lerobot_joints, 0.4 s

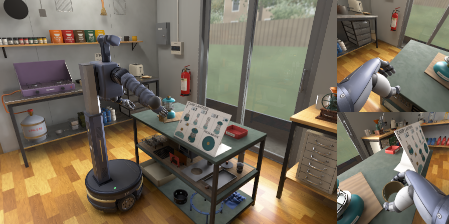R joints 29 62 -81 137 -15 -99 167, 401 -273 872, 67 20 -72, 28 -96 0, 64, tips 15 7 125, 21 85 126, 4 88 126, -12 87 121, -28 83 110. L joints -2 38 -76 136 -47 -91 139, 302 91 841, 51 -46 -72, -67 -74 0, 40, tips 15 -19 124, 21 -74 125, 4 -75 125, -13 -75 121, -27 -77 109. Torso joints 719. Base. Camera -606 -1650 1503, 57 74 -35, 79 -61 -1
{"right_j1.pos": 28.6, "right_j2.pos": 62.0, "right_j3.pos": -81.0, "right_j4.pos": 137.4, "right_j5.pos": -14.7, "right_j6.pos": -99.4, "right_j7.pos": 166.9, "right_grip.pos": 67, "right_thumb_x.pos": 15.1, "right_thumb_y.pos": 7.1, "right_thumb_z.pos": 124.5, "right_index_x.pos": 21.2, "right_index_y.pos": 84.6, "right_index_z.pos": 125.6, "right_middle_x.pos": 4.1, "right_middle_y.pos": 87.7, "right_middle_z.pos": 125.5, "right_ring_x.pos": -12.5, "right_ring_y.pos": 86.5, "right_ring_z.pos": 121.5, "right_little_x.pos": -27.6, "right_little_y.pos": 83.2, "right_little_z.pos": 109.6, "left_j1.pos": -1.9, "left_j2.pos": 38.5, "left_j3.pos": -75.6, "left_j4.pos": 136.0, "left_j5.pos": -47.2, "left_j6.pos": -90.7, "left_j7.pos": 138.6, "left_grip.pos": 42, "left_thumb_x.pos": 15.2, "left_thumb_y.pos": -19.1, "left_thumb_z.pos": 124.4, "left_index_x.pos": 21.1, "left_index_y.pos": -74.2, "left_index_z.pos": 125.4, "left_middle_x.pos": 4.3, "left_middle_y.pos": -74.6, "left_middle_z.pos": 125.1, "left_ring_x.pos": -12.5, "left_ring_y.pos": -75.2, "left_ring_z.pos": 121.4, "left_little_x.pos": -27.3, "left_little_y.pos": -76.7, "left_little_z.pos": 109.3, "t1.pos": 719.0, "forward.pos": 0.0, "left.pos": 0.0, "turn_left.pos": 0.0}

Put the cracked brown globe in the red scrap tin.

{"right_j1.pos": 18.5, "right_j2.pos": 53.5, "right_j3.pos": -66.2, "right_j4.pos": 139.2, "right_j5.pos": -15.9, "right_j6.pos": -114.5, "right_j7.pos": 162.7, "right_grip.pos": 51, "right_thumb_x.pos": 15.3, "right_thumb_y.pos": 19.0, "right_thumb_z.pos": 124.2, "right_index_x.pos": 21.1, "right_index_y.pos": 77.5, "right_index_z.pos": 125.5, "right_middle_x.pos": 4.1, "right_middle_y.pos": 83.6, "right_middle_z.pos": 125.3, "right_ring_x.pos": -12.4, "right_ring_y.pos": 84.8, "right_ring_z.pos": 121.4, "right_little_x.pos": -27.6, "right_little_y.pos": 83.3, "right_little_z.pos": 109.6, "left_j1.pos": -1.9, "left_j2.pos": 38.5, "left_j3.pos": -75.6, "left_j4.pos": 135.9, "left_j5.pos": -47.3, "left_j6.pos": -90.5, "left_j7.pos": 138.8, "left_grip.pos": 42, "left_thumb_x.pos": 15.4, "left_thumb_y.pos": -19.7, "left_thumb_z.pos": 124.0, "left_index_x.pos": 21.1, "left_index_y.pos": -74.1, "left_index_z.pos": 125.4, "left_middle_x.pos": 4.3, "left_middle_y.pos": -74.8, "left_middle_z.pos": 125.1, "left_ring_x.pos": -12.6, "left_ring_y.pos": -75.5, "left_ring_z.pos": 121.3, "left_little_x.pos": -27.2, "left_little_y.pos": -76.4, "left_little_z.pos": 109.3, "t1.pos": 720.0, "forward.pos": 0.0, "left.pos": 0.0, "turn_left.pos": 0.0}
